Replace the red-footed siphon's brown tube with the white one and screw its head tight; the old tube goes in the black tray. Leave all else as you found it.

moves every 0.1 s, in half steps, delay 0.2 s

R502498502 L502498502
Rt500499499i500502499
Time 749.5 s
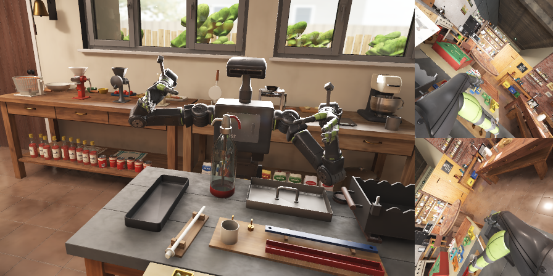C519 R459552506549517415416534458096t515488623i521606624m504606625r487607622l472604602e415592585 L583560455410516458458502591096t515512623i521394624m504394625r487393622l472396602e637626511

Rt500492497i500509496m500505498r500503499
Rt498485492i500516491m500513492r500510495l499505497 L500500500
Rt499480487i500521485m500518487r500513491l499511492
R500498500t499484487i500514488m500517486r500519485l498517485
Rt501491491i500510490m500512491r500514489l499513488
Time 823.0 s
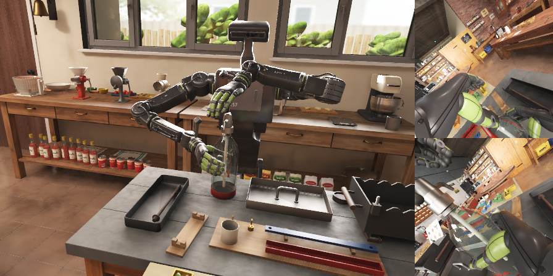C519 R521601479592518466465499406089t516492624i521596625m504596625r488596622l473593608e426580563 L514560478479594472556535575089t518504625i521400625m504401625r487400622l473404606e613536494

L507498438t496501499
R500498500500498500500 L480500444500504500500
Rt498548500m501483499r500490501l500497501 L459500455500504500500t497499500
L444498478500504500500t498498501
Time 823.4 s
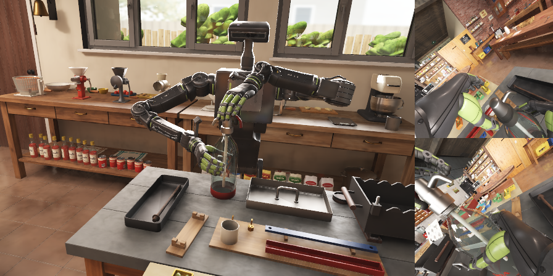C519 R520601479592518466465499406089t516492624i521596625m504596625r488596622l473593608e426580563 L520560470478594473558535573092t517507624i521400625m504401625r487400622l473404606e621539496

L437498501
Rl500499500 L441498528500504500500t500497501
L456498549t502496501e459490498
L480498559498502502500t503497501e482488501
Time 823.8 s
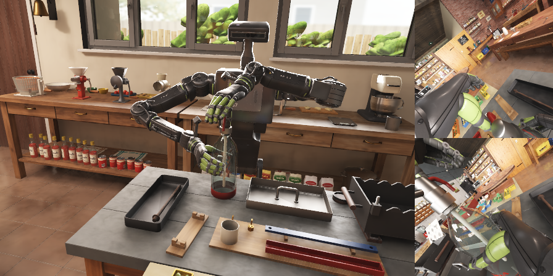C519 R520601479592518466466500406089t517492624i521596625m504595625r487596622l472592608e425580563 L509561462478594474561534572093t512508624i521400625m504401625r487400622l473404606e611539494

L501500566498502502500t504499500
L528500559500504500500t504501500
L549498546
Rt496548500m500483499r501491500l500499500 L562498522500502500500t502503499
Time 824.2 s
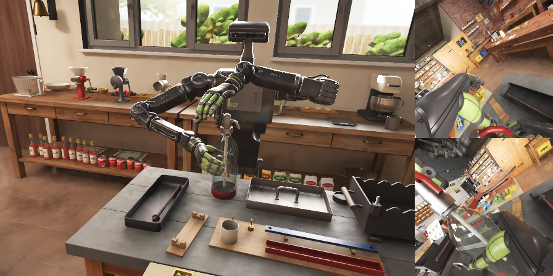C519 R521601479593518467466499406089t516491624i521596625m504595626r488596622l473592608e426580562 L503561474477594474562534570087t513503625i521400625m504401625r487400622l473404606e606537494

L563498499500504500500t501503499
L555500474t499503499
L542500454500504500500
L518500441t497502500
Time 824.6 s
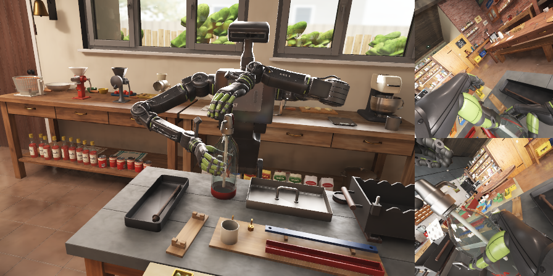C519 R521601479592518466466499406089t516492624i521596625m504595626r488596622l473593608e426580562 L515561479476594475564535569089t518504625i521400625m504401625r487400622l473404606e617539495

L493498438500504500500e494498499
L467498450t497500500e469496492
L449498467500504500500t497498500
Rt496547500r500490501 L438500491500504500500t498497500
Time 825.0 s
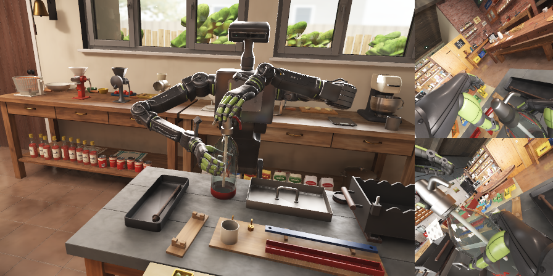C519 R520601479592518466466499406089t516492624i521596625m504595626r488596622l473593608e426580562 L519561467476594476566534567093t517508624i521400625m504401625r487400622l473403606e622540496

L437498515
L449498540498502500500t501497501
L466498557498504500500t503497501
L491498566t504498501
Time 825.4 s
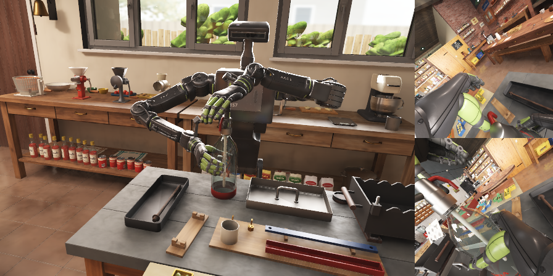C519 R520601479592518466466500406089t516492624i521596625m504595626r488596622l472593608e425580563 L507562464476594477568533566092t512507623i521400625m504401625r487400622l473403606e611540494

L515498566500502502500t504500501e514492502
L540498553500502502500t504501500
L555500535500504500500t502502500
Rt497546501r501491501 L562500509
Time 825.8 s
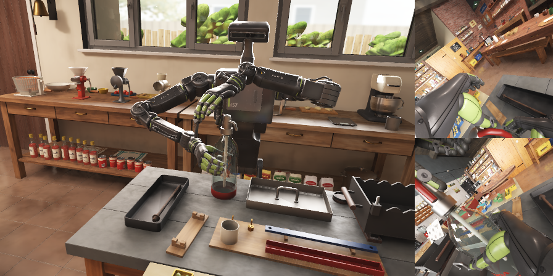C519 R521601479593518466466499406089t516492624i521596625m504595626r488596622l473593608e426580562 L503562476475594477569534564088t514503625i521400625m504401625r487400622l473403606e608539494

L563500485500504500500t500503499
L549498463500504500500t499502499
L533498447500504500500t498502499
L516498457t497502499
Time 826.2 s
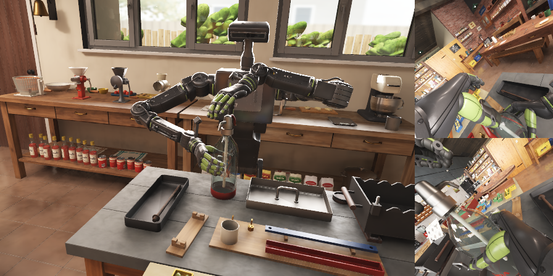C519 R520601479592518466466499406089t516491624i521596625m504595626r488596622l473593608e426580562 L515562479474594477570535562089t518504625i521400625m504401625r487400622l473403606e621540495

hold
L497500510502500498500t498500500
L498502531501500496500t497499500
L495510539507500491500t499499500
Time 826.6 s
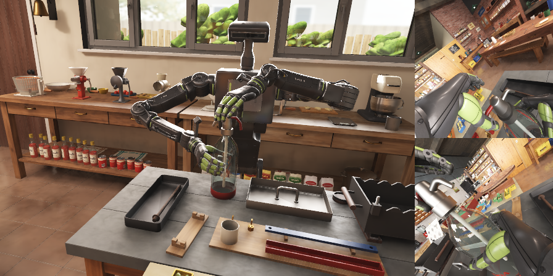C519 R520601479592518466466499406089t516491624i521595625m504595626r488596622l473593608e426580562 L520562471473594478572534561092t517507624i521400625m504401625r487400622l473403606e625542497

L495520535516500482500e471480494
L493530525521500475500e465476493
L498534514522500473500
L501532508521500477500
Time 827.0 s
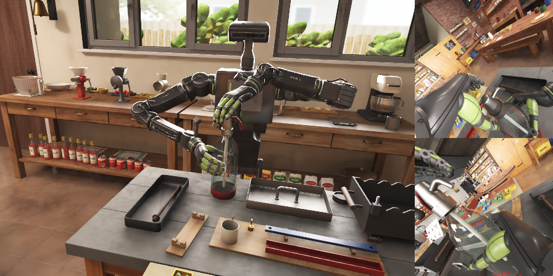C519 R520601479592518466466499406089t515491624i521595625m504595626r488596622l473593608e426580562 L519565477481597484574525563091t514506624i521400625m504401625r487400622l473403606e622540496

L503522504516500482500
L502512502509500489500
hold
Rt498546501
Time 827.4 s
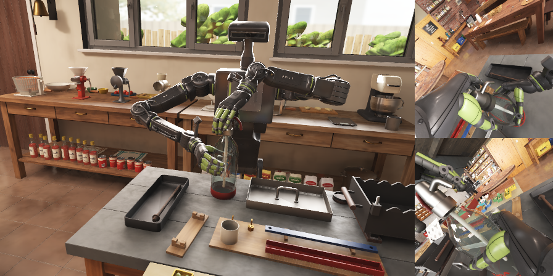C519 R520601479592518467466499406089t515491624i521595625m504595626r488596622l473593608e426580562 L519572479498600498576502565091t514506624i521400625m504401625r487400622l473403606e615537495

L503498504
Lt501496500i500502500m500502500r500503500l500503501
Lt501487500i500512500m500512500r500512500l500512503
Lt500487500i500512500r500512500l500512503
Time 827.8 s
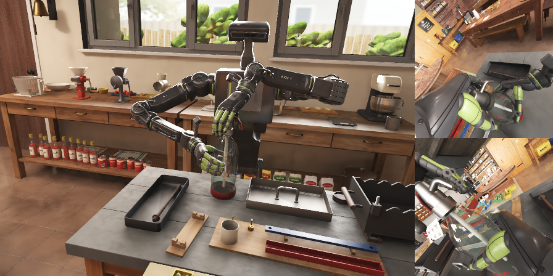C519 R520601479592518466466499406089t516491624i521595625m504595626r488596622l473593608e426580562 L519572480500600500576500565091t514506624i521400625m504401625r487400622l473403606e614537494

Lt500487500i500511500m500512500r500512500l499511500
Lt500487500i500511500m500512500r500512500
Lt500488500i500512500m500512500r500512500l499504498
Lt500490500i500512500m500512500r500512500l500509499
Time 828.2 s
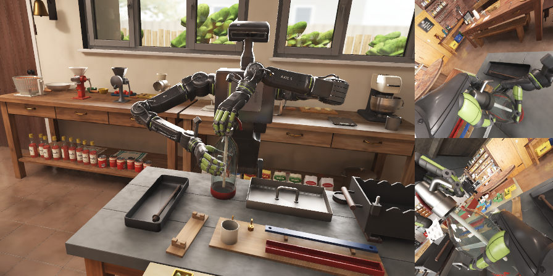C519 R520601479592518466466499406089t516491624i521595625m504595626r488596622l473593608e426580562 L519573480500600500576500565064t515492624i521413626m504413625r487413622l473419611e614537494

Lt500491500i500512500m500513500r500512500l500512500
Lt500502500i500509500m500509500r500508500l500505500
Lt501487497i500506498m500502498r500502500
Lt503469491i499514496m501505497
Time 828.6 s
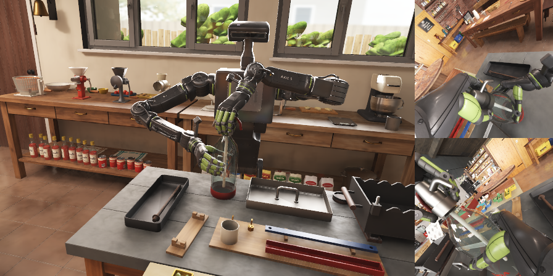C519 R520601479592518466466499406089t516491624i521595625m504595626r488596622l473593608e426580562 L519573480500600500576500565039t515481625i521427626m504428626r487429622l472430609e614537494

Lt504456483i499521493m501509496
L502498502500502500500t504459484i499522493m501511496
Rt499545501i500473500r500491500l499498501 L500498500500512500500t505458483i499527492m500515495r500504500l500503500
L500498500500526500500m500516495
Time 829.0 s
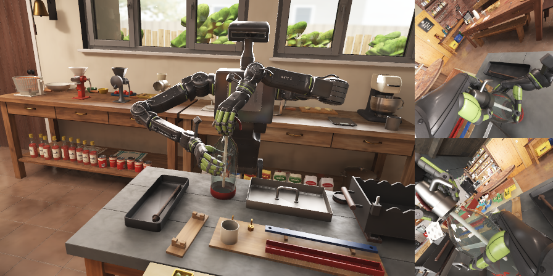C519 R520601479592518466466499406089t516491624i521595625m504595626r488596622l473593608e426580563 L520573480500600500576500565036t515478624i521427626m504427625r487431622l472430609e614537494

L500498502500536500500
L500498502500540500500
L500498502500542502500t500458482i499527491m501513496
L501498504500540502500
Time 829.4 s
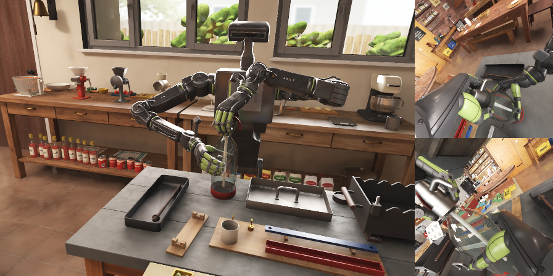C519 R520601479592518466466499406089t516491624i521595625m504595626r488596622l472593608e426580563 L520573480500600500586500552035t519478624i521427626m503429625r487435622l472432609e616539494

L501498504500538500500
L500498502498534500500t498459482i500528491m502513495
L500498502498532500500
L501498504500530500500e494506499
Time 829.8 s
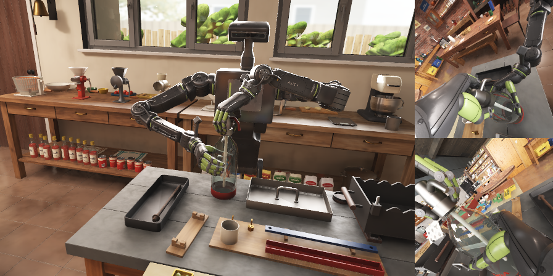C519 R520601479592518466466499406089t516491624i521595625m504595626r488596622l472593608e426580563 L520572480500600500597500525035t519477624i520427626m503429626r487435622l472433609e616543494

L501498504500528500500t497459483
L501498504500526500500
L501498504500522500500t495459483
Rr500490501l501498501 L501498504500516500500
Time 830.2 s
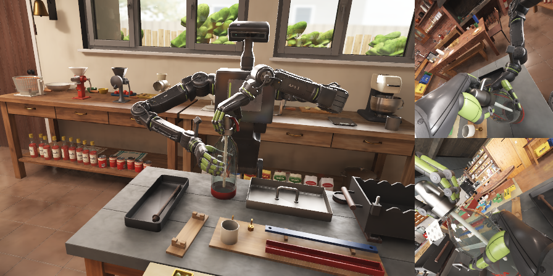C519 R520601479592518465465499406089t516491624i521595625m504595626r488596622l472593608e426580563 L520572479500600500600500504034t520477624i521426626m503429625r487435622l472433609e615544494

L501498506500512500500t493459483
L501498506500510500500
Rt499546501i499473500r500491501l500499500 L501498506500510500500
L501498506500512500500
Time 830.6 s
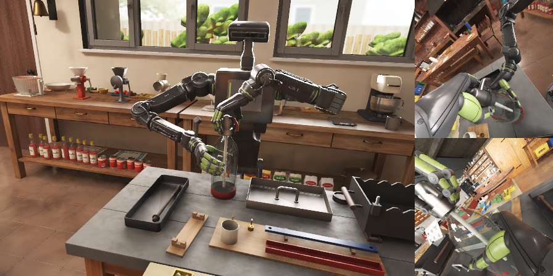C519 R520601479592518465464499407089t516491624i522595625m504595626r488596622l473593608e426580563 L519572479500600500600500493034t521477624i521426626m503430625r487435622l472433609e613545494

Rl500501500 L501498506500512500500t492459482
L501498506500512500500
L503498506500512500500
R502498502500500500500i499474500r500492501l500498501 L502498502500500500500t491459482
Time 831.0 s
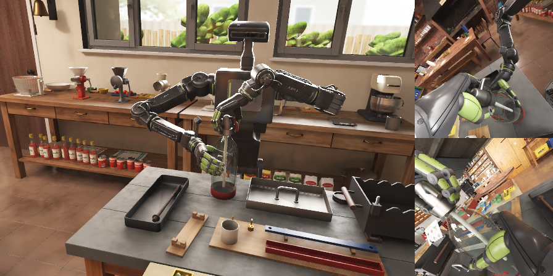C519 R520601479592518465464499407089t516491624i521595625m504595626r488596622l473593608e426580563 L519572479500600500599500488034t520477624i521426626m503430625r487435622l472433609e612546493

hold
hold
Lt491459482
hold
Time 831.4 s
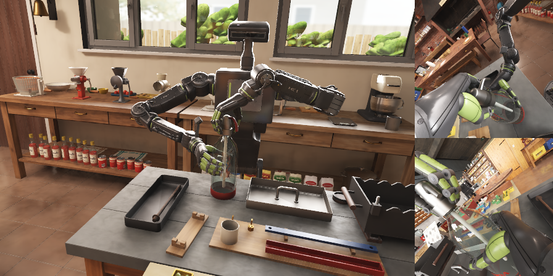C519 R520601479591518463462498407089t516491624i521596625m504596626r488596622l473593608e426581563 L519573479500600500599500488034t518477624i521426626m503430625r487435622l472433609e612546493

Rt499539502i500477501m500485500r500493500 L501498504500502500500t493465487i500525493m501510497
R501498504t499516503i500490501m500494500r500497500l500499500 L501498504500490500500t497485496i500511498m501504499
Rt500499500i500501500m500501500r500501500l500501500 L501498504500474500500t502501500i500499500m500499500r500499500l500499500
R499496504t500497498i500502500m500503500r500503500l500503499 L503496504500478500500t502502500i500497500m500498500r500497500l500497500
R495496505t499496497i500504500m500504500r500505500 L503494504500490500500t502504500i500495500m500496500r500495500l500495500
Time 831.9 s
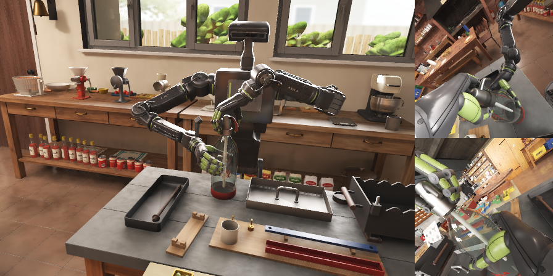C519 R520601479591518463463498407090t516491624i521596625m504596626r487596622l473593608e426581563 L519572479500600500600500492035t516478624i521426626m503430625r487435622l472433609e613546494

R477490509t499490495i500517494m500520493r500517495l499516491 L502480502t501513499i500487499m500487499r500482500l500483500
R458484518t501481489i500526486m500519492r500518492l499524484 L503460504498502502500t499522499i500482499m500480500r500475500l499479499
R435476527t499487493i500519489m500515492 L510438513493502505500t498517500i500488500l501484499
R416472536t497495497i500507495m500508495r500510494 L522424525486500512500t498507500
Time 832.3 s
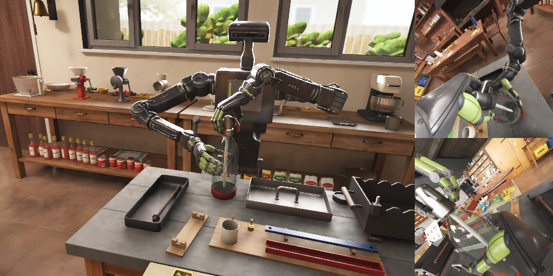C519 R518601480592518464464499407096t516484620i521604624m504605624r487605621l473599605e425579565 L519571479500600500600500503049t517485624i521419626m503423625r487427622l472424610e614544494

R411468539t499500500 L536422539478500519500t499499500l501498499e561474516
R416470536 L547432548473500524500i500501500l500498499
R437476527500500502500 L542450542477500521500
R458486518 L531468530484500516500
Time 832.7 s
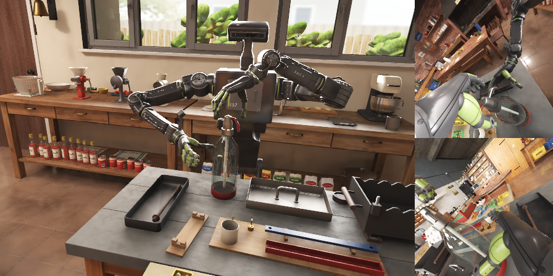C519 R501595487592517464464499407096t514472614i521622614m504621616r487621612l472617592e418570581 L523556483491599490600509502078t515500624i521407626m503408626r487408622l473408608e621539496

R481490507 L514486514491500509500l500499500
R494496501 L505496505
hold
hold
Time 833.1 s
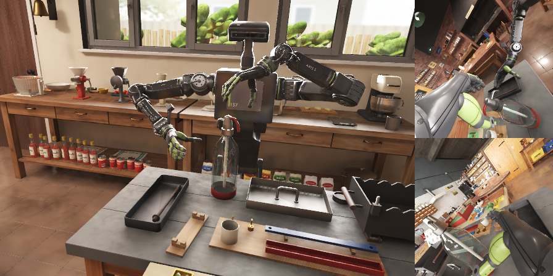C519 R491592491592518464464498407096t515472614i521622614m504622616r487622612l472617592e415563590 L529549490479595477598522500077t515499624i521408626m503407626r487408622l472406607e632538499

hold
hold
hold
L504498501
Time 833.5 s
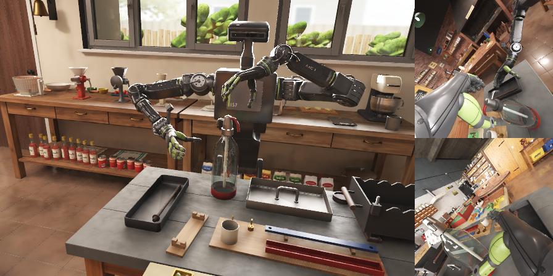C519 R490592491592518464464498407096t515472614i521622614m504622616r487622612l472617592e415563590 L528549490479595477598522500077t515499624i521408626m503407626r487408622l472406607e632538499

hold
hold
hold
hold
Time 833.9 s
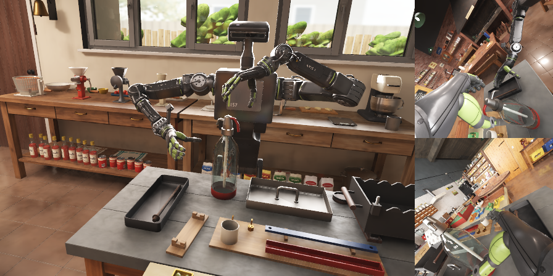C519 R490592491592518464464498407096t515472614i521622614m504622616r487622612l472617592e415563590 L529549490479595477598521500077t515499624i521408626m503407626r487408622l472406607e632538499

hold
hold
hold
hold
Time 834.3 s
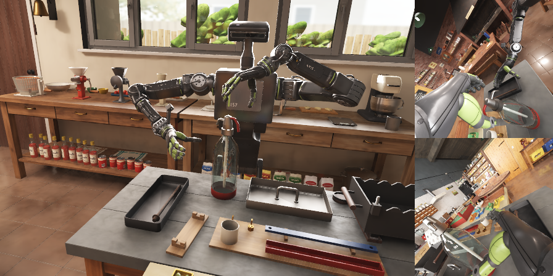C519 R490592491592517464464498407096t515472614i521622614m504622616r487622612l472617592e415563590 L529549490479595477598521500077t515499624i521408626m503407626r487408622l472406607e632538499

done
